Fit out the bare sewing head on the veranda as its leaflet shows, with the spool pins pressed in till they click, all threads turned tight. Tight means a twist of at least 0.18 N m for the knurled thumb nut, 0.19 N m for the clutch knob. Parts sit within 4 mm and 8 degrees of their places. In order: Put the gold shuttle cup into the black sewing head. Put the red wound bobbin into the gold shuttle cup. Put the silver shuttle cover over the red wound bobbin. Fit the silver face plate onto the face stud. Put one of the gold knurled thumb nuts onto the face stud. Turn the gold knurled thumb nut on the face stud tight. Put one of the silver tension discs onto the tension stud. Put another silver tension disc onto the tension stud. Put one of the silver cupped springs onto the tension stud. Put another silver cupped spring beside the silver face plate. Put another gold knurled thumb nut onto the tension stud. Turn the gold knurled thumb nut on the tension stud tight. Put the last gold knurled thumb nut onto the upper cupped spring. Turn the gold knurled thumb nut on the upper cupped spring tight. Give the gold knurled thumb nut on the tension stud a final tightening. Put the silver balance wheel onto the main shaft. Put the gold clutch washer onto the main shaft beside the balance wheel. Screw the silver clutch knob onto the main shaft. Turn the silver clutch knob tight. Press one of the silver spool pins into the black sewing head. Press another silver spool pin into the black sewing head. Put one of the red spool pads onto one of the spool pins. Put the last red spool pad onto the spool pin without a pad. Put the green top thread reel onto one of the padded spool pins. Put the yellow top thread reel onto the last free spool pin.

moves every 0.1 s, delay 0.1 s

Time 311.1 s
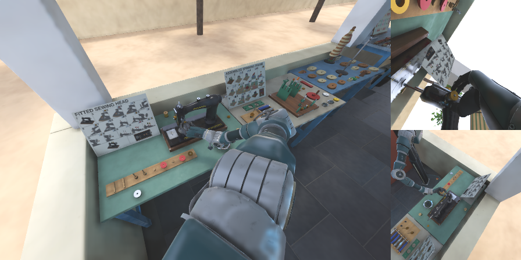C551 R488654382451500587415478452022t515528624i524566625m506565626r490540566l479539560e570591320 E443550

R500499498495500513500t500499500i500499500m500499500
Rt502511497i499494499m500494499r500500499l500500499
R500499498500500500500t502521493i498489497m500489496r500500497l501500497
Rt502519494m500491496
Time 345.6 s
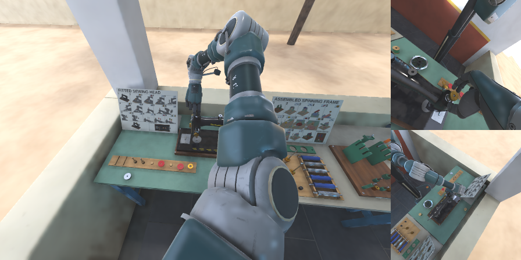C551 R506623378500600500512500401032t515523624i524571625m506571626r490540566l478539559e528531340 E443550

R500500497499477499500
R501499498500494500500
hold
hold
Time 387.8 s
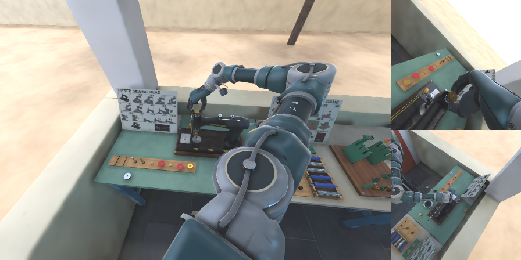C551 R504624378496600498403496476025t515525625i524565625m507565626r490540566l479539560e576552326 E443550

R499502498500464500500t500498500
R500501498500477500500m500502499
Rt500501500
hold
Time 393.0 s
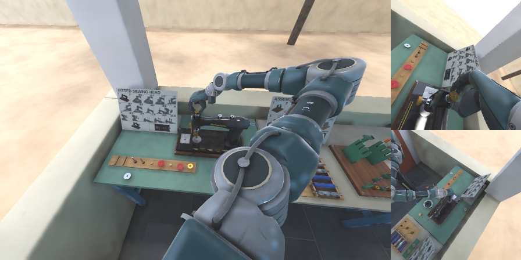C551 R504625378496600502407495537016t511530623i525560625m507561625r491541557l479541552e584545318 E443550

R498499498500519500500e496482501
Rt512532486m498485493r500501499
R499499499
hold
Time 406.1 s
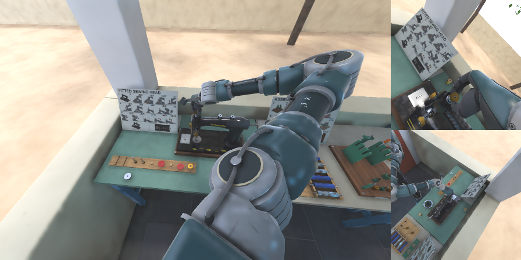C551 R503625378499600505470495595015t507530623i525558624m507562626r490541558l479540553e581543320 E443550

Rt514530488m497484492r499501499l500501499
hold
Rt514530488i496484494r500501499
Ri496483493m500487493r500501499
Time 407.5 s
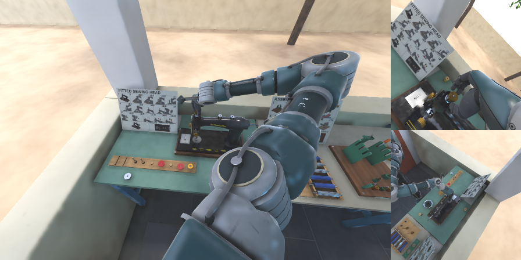C551 R504625378500600505476495597029t511523623i525568625m505566624r490541558l478541552e581544321 E443550

Rt502501501i499501500
Rr500500504l501500502
R499499498500499500500m501499500r500500502l501500502
R498498498500493500500t501500500r500500502
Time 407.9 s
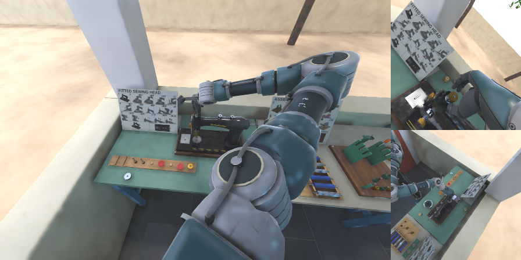C551 R504625378500600505476495597036t514522625i524572625m506573625r490540564l478539556e581544321 E443550

R498498498500485500500l500500502
R500498498500477500500l500500502
R501499498500472500500
R501501498500471500500
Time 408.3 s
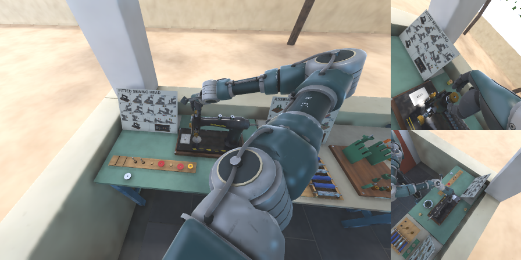C551 R503624378499600504453496588035t515522625i524572625m507572625r490540566l479539559e583540318 E443550

R500502498500473500500
R499501499501482501500
R499500499501492501500
hold
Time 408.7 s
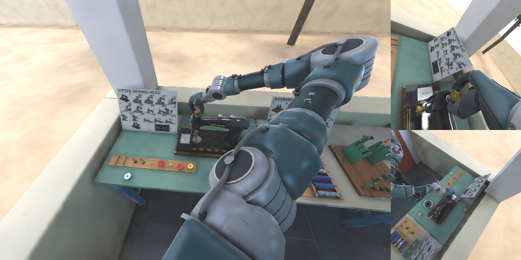C551 R503625378497600504428495569035t515522625i524572625m507572625r490540566l479539560e582536318 E443550

hold
Rt500502500i500498500m500498500
Rt500506500i500495500m500495500
Ri500495500
Rt500505500i500495500m500495500
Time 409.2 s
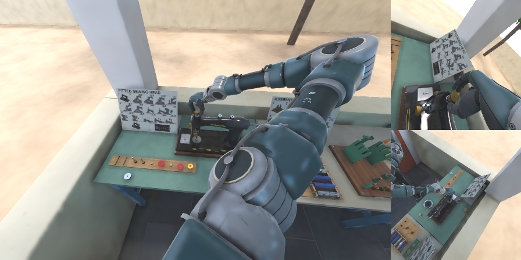C551 R503625378497600503428495569031t515524625i524570625m507570625r490540566l479539560e582536318 E443550

Rt500505500i500495500m500495500
Rt500500499i500495500m500495500
Rt500499500i500495500m500495500
R499499499i500495500m499500500
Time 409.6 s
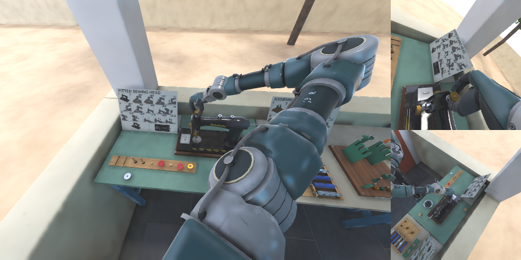C551 R503625378497600503428495569021t515527625i524563625m507564626r490540566l479539560e581536318 E443550

Ri500494500
Rt500505499i500498499m500497499
Rt501517496i499494498m500491497r500500498l500500498
Rt502522493i498492496m500489496r500500497l501500497
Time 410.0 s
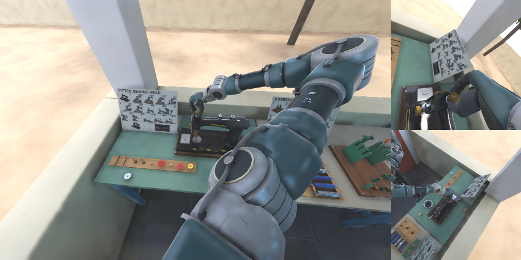C551 R503625378497600503428495569021t515526625i524560626m506563626r490540566l479539560e582536318 E443550

Rt502523492i498489496m499489495
R499500497500508500500t502524492i498488496m499489495r500500497l501501497
R499500498500518500500r500500497e503512500
R499500498500525500500m500488495l500500498
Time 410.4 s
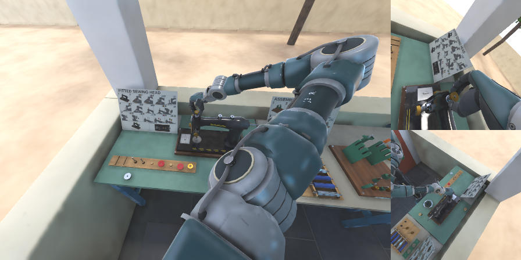C551 R503625378497600503433496574017t514529624i525559625m506562625r490540562l479540556e582538318 E443550

R499500499500528500500t505527490i497488495m500486494r500500497l500500498
R499500499500528500500t508530488i496486494m500484492l500500498
R501499500500524500500t510532487m499482491r500501497l500501498
R503499501501518499500t508531487i497488495l500501498
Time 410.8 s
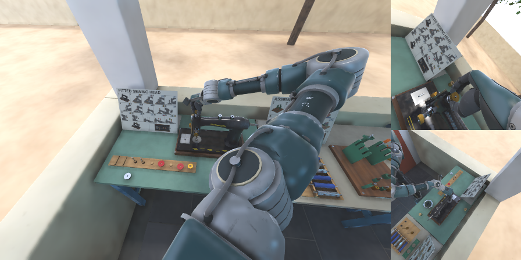C551 R503625378498600504461496592015t512530624i524557625m507563626r490540559l479540554e582542319 E443550

R504499501501510499500t508530488i498490495
Rt509532486i498489495m498480490r499501499l500501499
R504499501500501500500l500501499
Rt504531487i498488496m497478490r500501499
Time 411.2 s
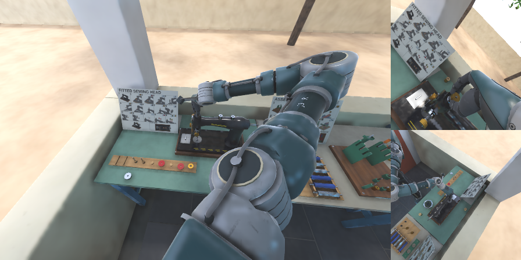C551 R503625378499600505476495597013t517531624i523555624m508563626r490541557l478541552e581544321 E443550

Rt496513495i499494498m498486494
R507498496t494489505i500500499m502500500
Rt493484506i500502500m506507502r500499501l500499501
Rt492483505i500502499m503506501
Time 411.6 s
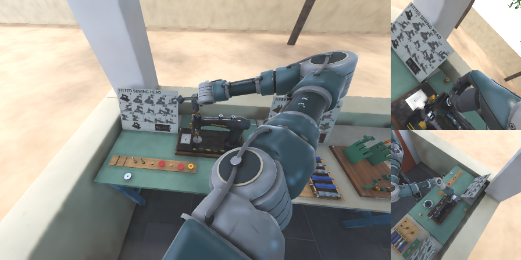C551 R503625378499600505477495597000t528548618i523555624m505558624r490542556l478542551e581544320 E443550

Rt492482505i500501500m501505501
Rt492482505i500502500m500504500
Rt490477505i500509501m500507500r500500502l501500501
Rt488472505i501514501m499507500r500500504l500500503
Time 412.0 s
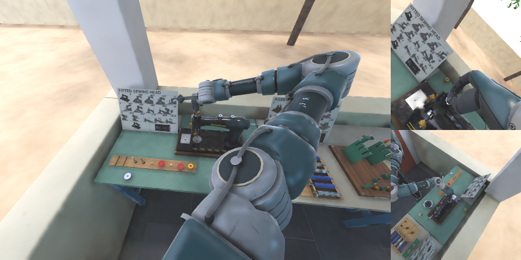C551 R503623379499600506477494597006t527541619i524559624m508566625r490541557l478541552e581543321 E443550

Rt486468505i500512501r500499504l500499503
Rt484471503r500500506l501497504
Rt494497500l501498503
Rt500509500l501499503
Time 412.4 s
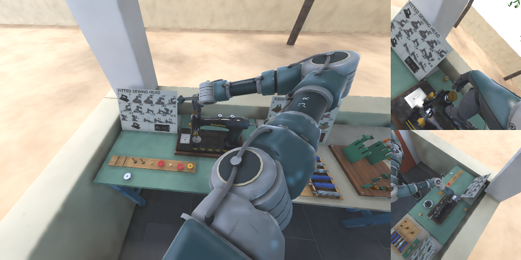C551 R504625378500600505477495597048t512509624i524572625m507572626r490540563l479539556e580543321 E443550

Rt503512500r500500502
Rt503507500
R499499499t502503500l500501501
R499497499
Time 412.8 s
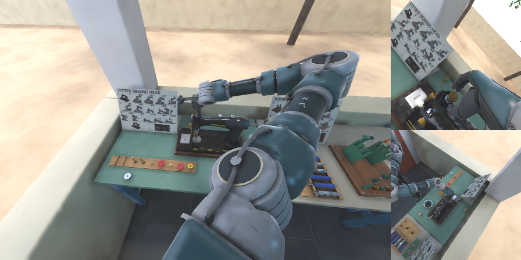C551 R504625378500600505477495597037t514520624i524572625m507572626r490540566l479538558e581543321 E443550

R500495498
R500492498
R500490498
hold
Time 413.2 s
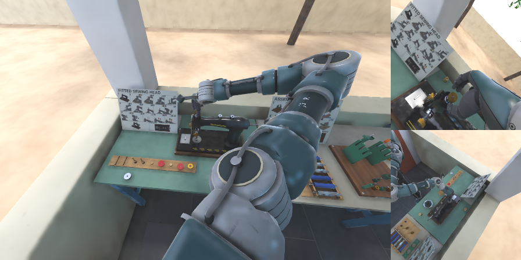C551 R504623378500600505477495597036t515521624i524572625m507572626r490540566l479539559e581543320 E443550

hold
hold
hold
R499488498
R499478498501499499500
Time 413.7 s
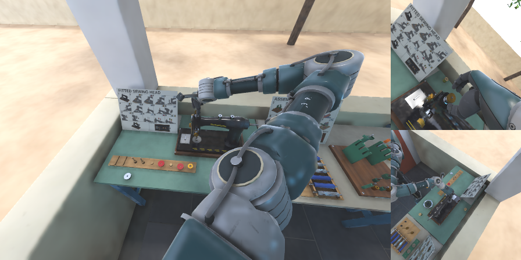C551 R504621378500600505477495597036t515521624i524572625m507572626r490540566l479539559e582542320 E443550

R497475496504497496500
R494481493507495493500
R490491489511491490500
R487502487514488486500
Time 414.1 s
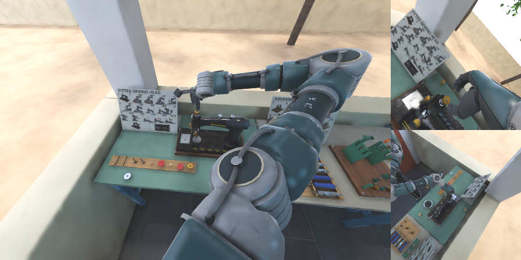C551 R502612377506599512471490595036t515521624i524572625m507572626r490540566l479539559e581542320 E443550

R485512485516487484500
R484518485518487483500
R485523484518486483500
R486525483518486483500
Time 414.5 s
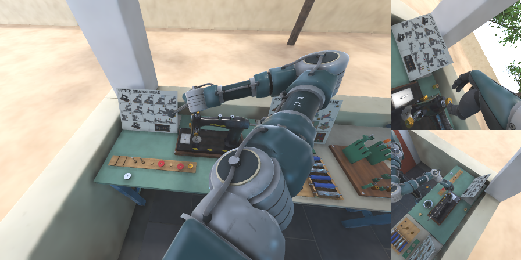C551 R497617372523590538450477584036t515521624i524572625m507572626r490540566l479539559e574548327 E443550

R487527483518486483500
R489527483518486483500
R492528482518486483500
R495528481518486484500
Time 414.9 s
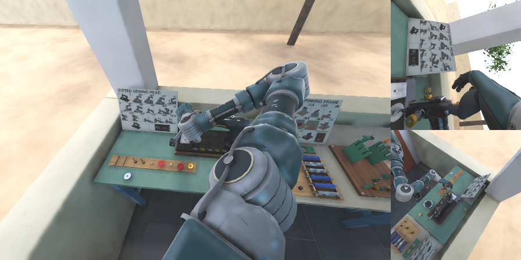C551 R493627367531573561431473567036t515521624i524572625m507572626r490540566l479539559e567556332 E443550

R499528480518485484500
R502528479519485483500
R507528478519486483500
R511528477518486483500
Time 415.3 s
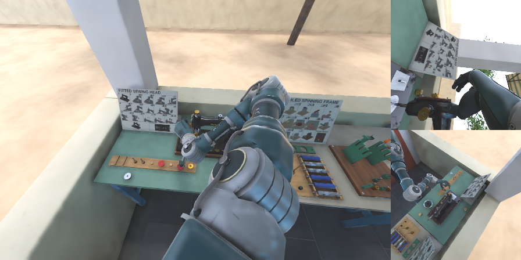C551 R492639359529542586411478541036t515521624i524572625m507572626r490540566l479539559e559572335 E443550

R516528477518486483500
R519528479518486484500e493521497
R518524486516487486500
R515519495513490489500
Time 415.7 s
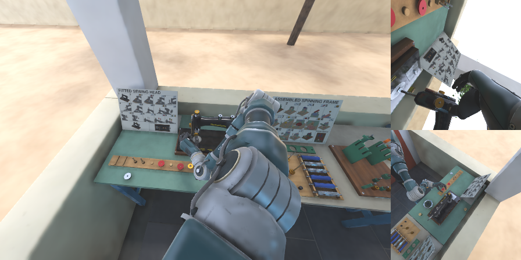C551 R498648352518516597402491520036t515521624i524572625m507572626r490540566l479539559e556579334 E443550

R512513504508494492500
R507507510504497495500
R503502509
hold
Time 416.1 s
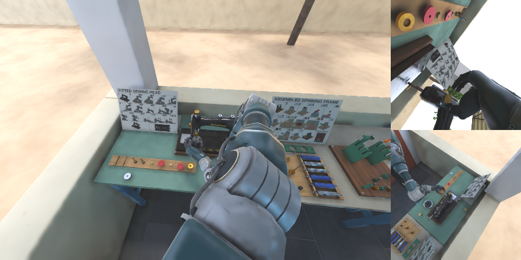C551 R502654353509501600400501509036t515521624i524572625m507572626r490540566l479539559e556582333 E443550

R500499499500500500500
hold
R500500499t500501500m500499500
R501500502500499496500
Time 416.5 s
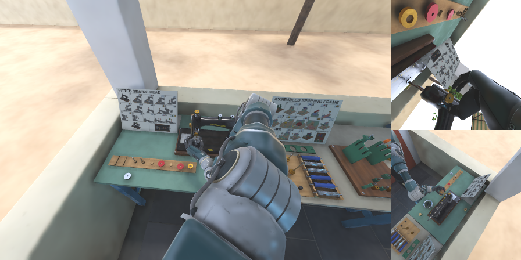C551 R502654354508500600400501508036t515521624i524572625m507572626r490540566l479539559e556582333 E443550

R501500506499498490500
R501499510498497485500
R501500511497497482500
R501499509498497483500m500501500
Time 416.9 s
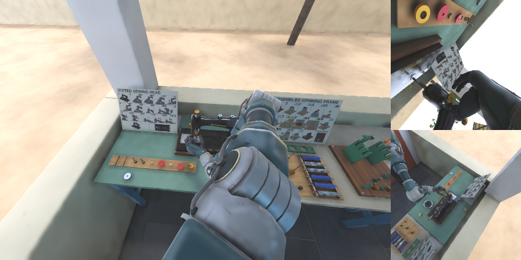C551 R502654358505501600402521505035t515522624i524572625m507571626r490540566l479539559e559576334 E443550

R501499507498498488500
R501499503499499494500
hold
hold
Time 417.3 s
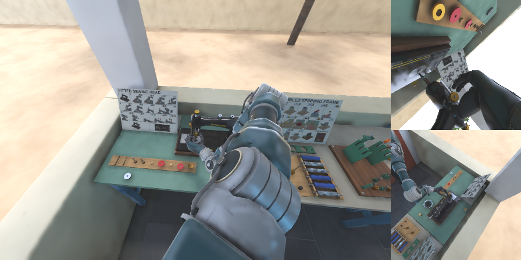C551 R503654360503502600405532502035t515522624i524572625m507572626r490540566l479539559e560572334 E443550

Rt500503500i500498500m500496500
Rt500505500i500496500m500494500
Rt500505500i500496500
Rt500505500i500496500m500494500
Rt500505500i500496500m500494500
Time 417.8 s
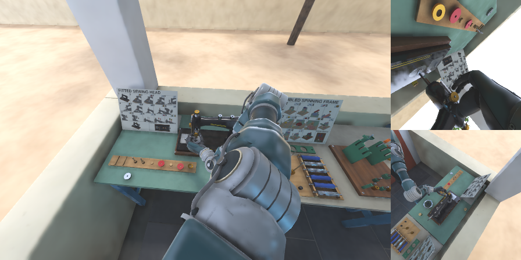C551 R503654360503502600405532502027t515526625i524569625m507567626r490540566l479539559e560572334 E443550

Rt500499500i500496501m500494500
Ri500496500m500499499
Ri500495500
Ri500494499
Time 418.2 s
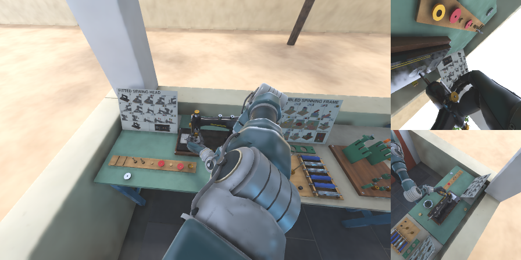C551 R503654360503502600405532502023t515525625i524563626m507563626r490540566l479539559e560572334 E443550

Rt500501500i500495500
Rt500506499i499498499m499498499
Rt501515496i499494498m499494498r500500497l500500498
R500500499500500502500t501517495i498493497m499493497
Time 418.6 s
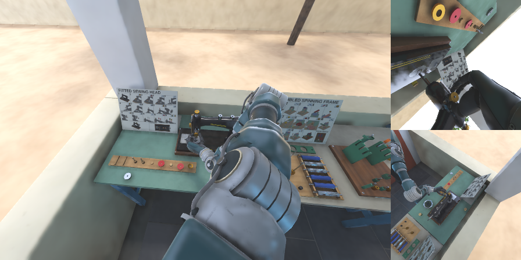C551 R503654360503502600405532502020t515527624i524561625m506563625r490540565l479539559e560572334 E443550

R500500499501500513500t501517495i499491497m500492497l501500497
R499499498503500525500t501519494i498490496m500491496r500500497
R499499498503500531500t503522493i498489496m500489496l501501498
R499499498503500530500r500500497l500500498
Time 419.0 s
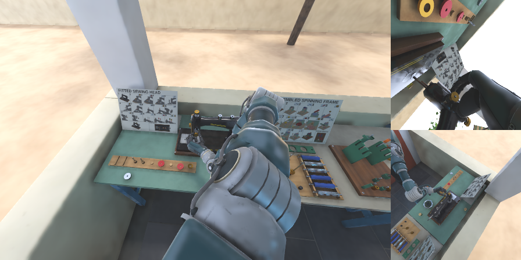C551 R503654360503501600400503503017t512529624i524559625m507563625r491540562l479540556e558578333 E443550

R500498498503500525500t507525491i498488496m499487495r499500497l500500498
R500497498503500519500t509529489i497487495m499486493l500500498
R500497498502500510500t510531487i497486494m499484492r500501497l500501498
Rt511531488l500501498
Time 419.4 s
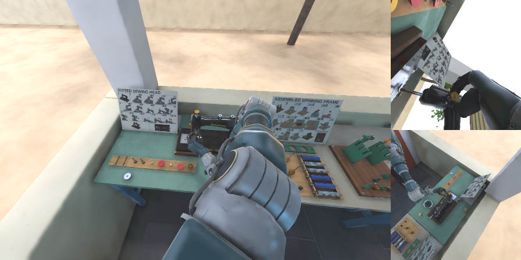C551 R503654360503499600403476503016t509529623i524559625m507562625r490540559l479540553e556584331 E443550

Rt512531487m498484492r500501498
Rt513531487r499501499l500501499
R500497498500500502500
R501497498501500507500
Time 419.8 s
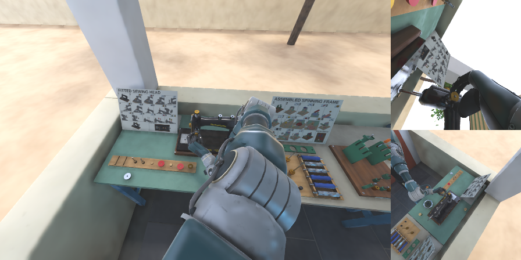C551 R503654360503499600403476503016t510530623i525559625m506562625r490541557l478541552e556584331 E443550

R501497498501500511500t513531487i496484493r500502499
R500498498501500509500e494506500
Ri495481492m500489495
hold
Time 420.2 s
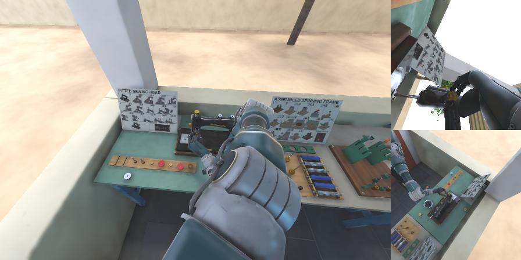C551 R503653360503498600406465502015t513530623i526561625m506558623r490543556l478542551e554586332 E443550

hold
Rt506516496i497490497m499495498
Rt500501500i501500500m499500500
Rt500499500i501501500m500501500
R500500498t501499500i501501500m500501500
Rt501499499i500502499m500502499
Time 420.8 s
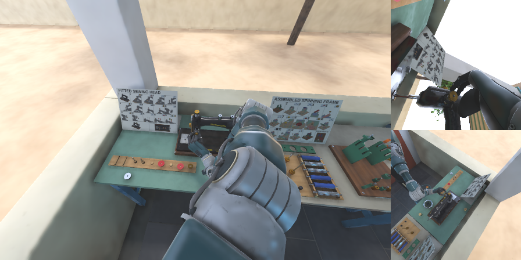C551 R503653360503499600406465502019t511527624i526563625m506561624r490543556l478542551e554586332 E443550

Rt501498500i500503500m500502500
Rt502493500i499509500m500510500r500498503l500499502
Rt503493500m501510501r500497504l501497503
Rt502496500i498505500r500498506l501498505
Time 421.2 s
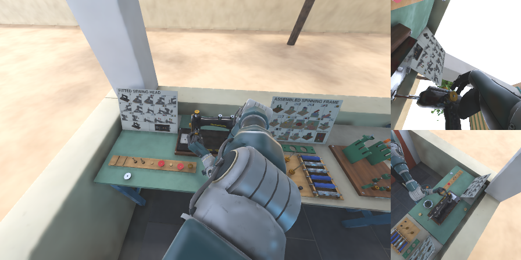C551 R503653360503499600406465502030t513523624i526569625m506567624r490542558l478541552e554586332 E443550

Rt501500500m500503501l500499503
Rt501501501r500500503l500500502
R499500498r500500502l500500502
R499501498500500496500r500500502
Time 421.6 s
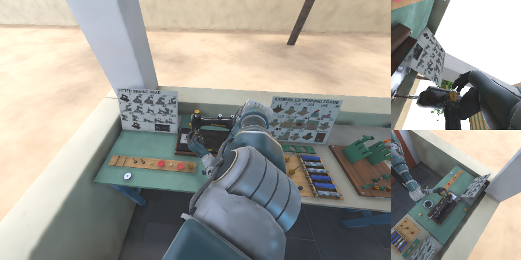C551 R503653360503499600406465502036t515521624i524572625m506572625r490540563l478539557e554587332 E443550

R499502497499500488500r500500502
R500502498498500479500r500500502l501500502
R500501498497500470500r500500502
R501500499497500465500
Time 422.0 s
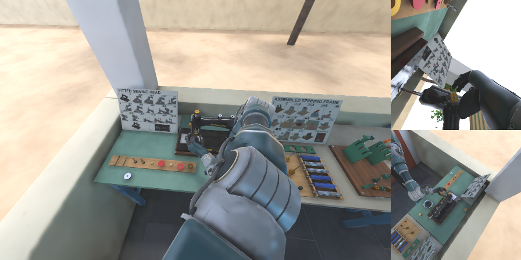C551 R502654359503500600401486503035t515521625i524572625m506572625r490540565l479539559e555584332 E443550

R501499500496500463500
R501499501497500471500
R500499500498500485500
hold
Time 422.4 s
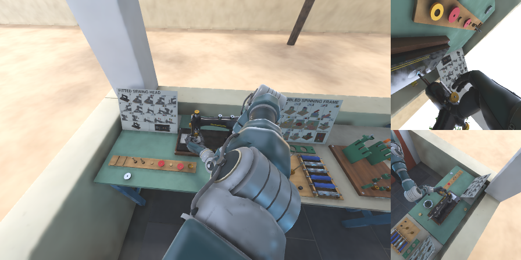C551 R503655360503502600405531503035t515521625i524572625m506572625r490540566l479539559e560574334 E443550

hold
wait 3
R500499500
hold
hold
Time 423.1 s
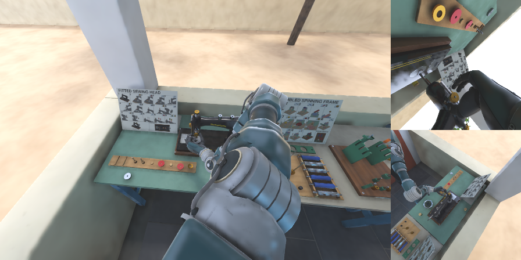C551 R503655360504503600405532502035t515521625i524572625m506572625r490540566l479539559e560573334 E443550

R500499499
hold
Rt500504500i500497500m500498500
Rt500506500i500495500m500496500
Rm500496500
Rt500505500i500495500m500496500
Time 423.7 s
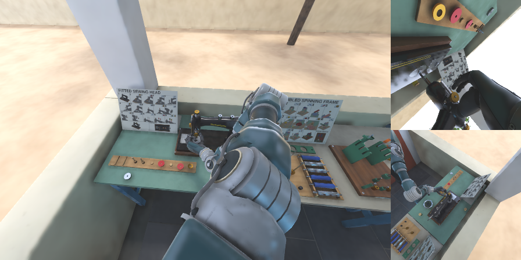C551 R503654360504503600405532503030t515524625i524569625m506570625r490540566l479539559e560573334 E443550

Rt500500499i500495500m500496500
Ri500495500m500496500
Ri500495500m500496500
Rt500499500i500495500m500496500
